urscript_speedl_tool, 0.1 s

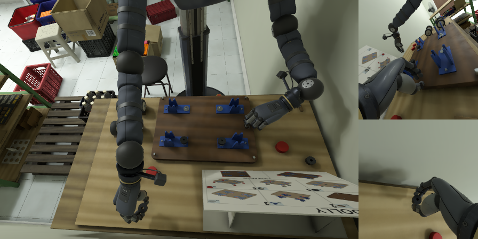R -187 635 49, 13 99 -7, -46 0 -89, 22, tips 15 27 124, 24 63 125, 6 65 125, -10 41 57, -21 40 52. L 212 649 344, -33 94 -11, 89 35 30, 11, tips 16 -35 124, 23 -60 125, 6 -60 125, -10 -40 67, -21 -39 60. Camera 1548, -9 86 50, 99 11 0

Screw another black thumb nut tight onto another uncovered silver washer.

speedl(in_tool([0.001, -0.173, -0.121, 0.05, 0.02, -0.46]), a=5) # right
rq_move(237) # right
set_thumb([0.000, 0.010, 0.000]) # right
set_index([-0.002, -0.016, 0.002]) # right
set_middle([-0.007, -0.016, -0.007]) # right
set_ring([0.000, 0.000, 0.000]) # right
set_little([0.000, 0.000, 0.000]) # right
speedl(in_tool([0.000, 0.000, 0.000, 0.00, 0.00, 0.00]), a=5) # left
rq_move(164) # left
set_thumb([0.000, 0.000, 0.000]) # left
set_index([0.000, 0.000, 0.000]) # left
set_middle([0.000, 0.000, 0.000]) # left
set_ring([0.000, 0.000, 0.000]) # left
set_little([0.000, 0.000, 0.000]) # left
